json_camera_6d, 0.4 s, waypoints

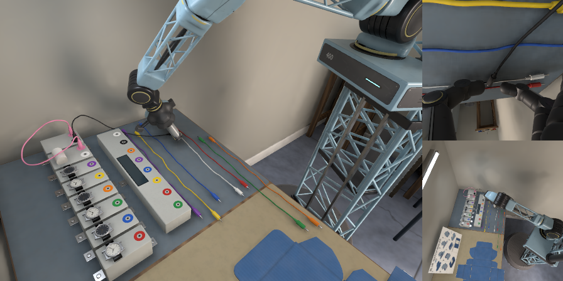R -158 -37 995, 20 46 87, -62 -63 47, 25, tips 0 -25 158, 30 125 157, 0 23 160, -30 125 157. Base. Camera 612, 9 -79 -61
{"arm": {"position": [-0.158, -0.037, 0.995], "rotation": [-0.763, 0.627, -0.157, -0.616, -0.632, 0.470], "gripper": 0.025, "thumb": [0.000, -0.025, 0.158], "index": [0.030, 0.125, 0.157], "middle": [0.000, 0.023, 0.160], "ring": [-0.030, 0.125, 0.157]}, "base": [0.000, 0.000, 0.000]}

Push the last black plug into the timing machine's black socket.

{"arm": {"position": [-0.158, -0.029, 1.002], "rotation": [-0.769, 0.618, -0.164, -0.613, -0.638, 0.467], "gripper": 0.025, "thumb": [0.000, -0.026, 0.158], "index": [0.030, 0.125, 0.157], "middle": [0.000, 0.023, 0.160], "ring": [-0.030, 0.125, 0.157]}, "base": [0.001, 0.000, 0.000]}
